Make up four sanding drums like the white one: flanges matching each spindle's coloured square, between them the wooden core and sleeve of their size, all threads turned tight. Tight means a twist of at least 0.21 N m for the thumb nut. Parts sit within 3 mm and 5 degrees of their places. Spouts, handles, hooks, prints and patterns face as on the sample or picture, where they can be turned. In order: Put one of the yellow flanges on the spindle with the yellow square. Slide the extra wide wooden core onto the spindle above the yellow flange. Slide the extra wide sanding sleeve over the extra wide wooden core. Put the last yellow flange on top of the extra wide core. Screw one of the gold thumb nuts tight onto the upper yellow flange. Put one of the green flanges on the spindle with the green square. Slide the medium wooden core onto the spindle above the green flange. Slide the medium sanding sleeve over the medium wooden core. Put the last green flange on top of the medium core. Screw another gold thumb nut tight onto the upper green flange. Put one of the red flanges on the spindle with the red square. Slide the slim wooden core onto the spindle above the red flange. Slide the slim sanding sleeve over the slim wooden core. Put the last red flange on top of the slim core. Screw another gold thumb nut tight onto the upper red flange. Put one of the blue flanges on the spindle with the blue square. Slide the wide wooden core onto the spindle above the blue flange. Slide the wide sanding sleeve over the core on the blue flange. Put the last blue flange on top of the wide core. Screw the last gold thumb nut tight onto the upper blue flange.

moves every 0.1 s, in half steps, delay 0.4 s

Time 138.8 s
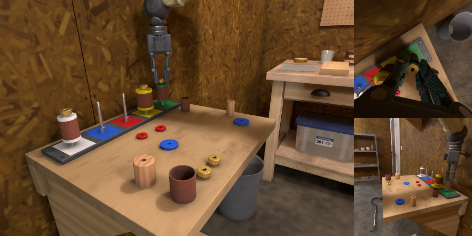C522 R482544453500600500600500503026e589440418

R499496496500602500500
R499496496500586500500
R500496498500550500500
R500496498502518500500
hold
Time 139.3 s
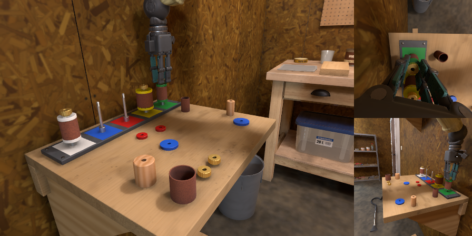C522 R483544453500600500554500416026e582434408

hold
R500496498500500500510
hold
hold
hold
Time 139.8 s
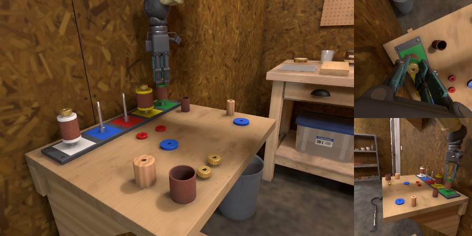C522 R483544453500600500525500403026e578432403

R502500498500494500500
R500500500500464500500
R500500500500430500500e525514534
R500500502500406500500
R500500502500394500500
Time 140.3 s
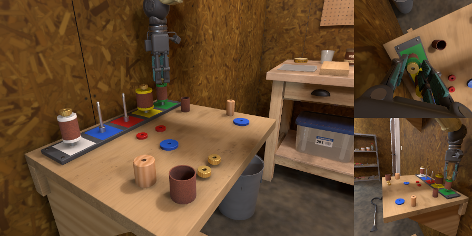C522 R482544453500600500526500403036e578432403

R498498500500388500500e529524545
R498498498500390500500
R500498498500388500500e528528541
R500500498500388502500
R500500498500388500500
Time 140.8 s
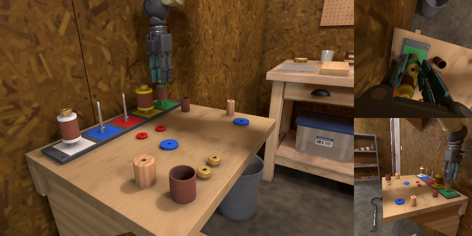C522 R482544453500600500585500447036e583435410

R498498498502388500500e518528531
R497498496502388500500
R500500498500388500500
R502500498500388500500e518530527
R501500496500388500500
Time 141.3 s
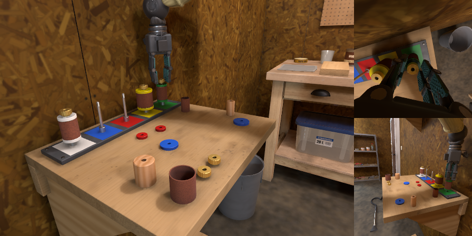C522 R482544453500600500589500546036e590442421

R501500496500388500500
R499498496500388500500e512526522
R499498496500390500500
R502500498502394500500
R502500498502394500500e514526518
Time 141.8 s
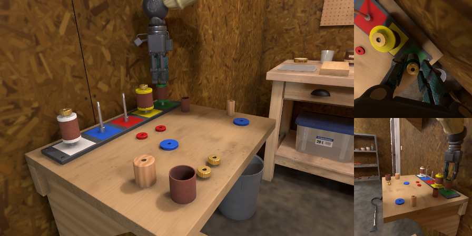C522 R482544453500600500515500599036e594450428

R502498498500394500500
R504498499500400500500
R502500498500410500500
R501498496500442500500
R502498498500476500500
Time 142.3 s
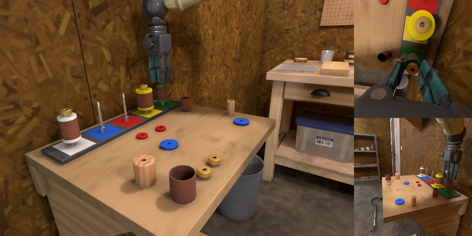C522 R482544452500600500425500566036e597456433

hold
R500498498500500500481
R500498498
hold
hold
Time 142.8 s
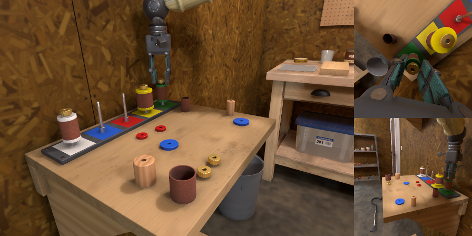C522 R482544452500600500400500507036e599459435

R500498498500504500500
R500498498500530500500e500500500
R500498498500562500500
R500498498500588500500
R500498498500600500500e493480487
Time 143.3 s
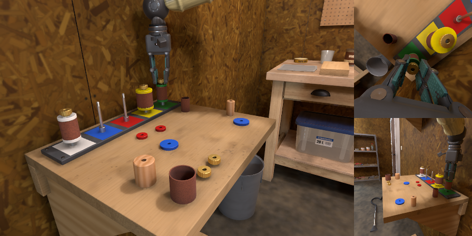C522 R482544452500600500400500507026e599459435

R498498498500604500500
R498498500500606500500
R500498500500608500500e491478483
R498498500500610500500
R500498500500612500500e488476482
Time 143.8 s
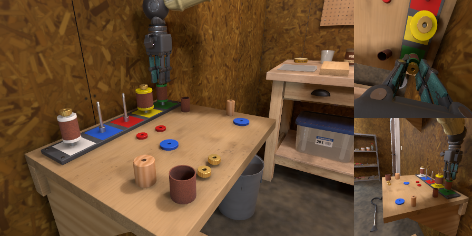C522 R482544453500600500428500569026e597456433

R500498500502612500500
R500498500500612500500e485472476
R500498500500612500500
R500498500500612500500e482474473
R500498500500612500500
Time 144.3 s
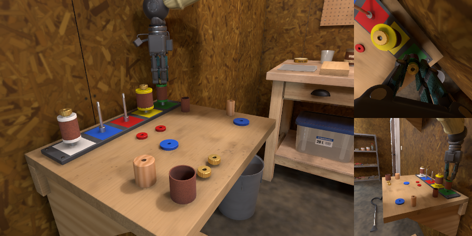C522 R482544453500600499511501599026e595450429

R500498500500612500500e480474469
R500498500500610498500
R500498498500612500500e477474466
R500498498502612500500
R502496498500612500500
